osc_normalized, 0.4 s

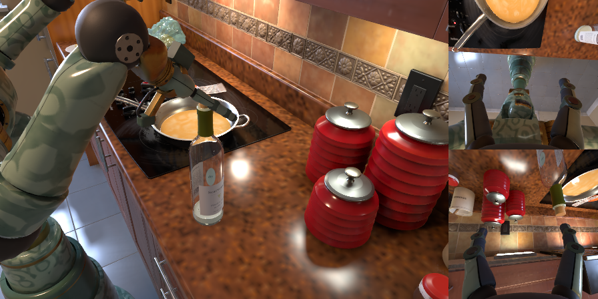R 361 -416 369, 67 22 -71, -30 95 0, 83, tips 0 -50 96, 0 49 97. L 358 -12 357, 0 0 -100, 0 -100 0, 83, tips 0 50 96, 0 -49 97. Camera 176 -777 586, 42 69 -59, 86 -51 1

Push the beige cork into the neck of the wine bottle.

done
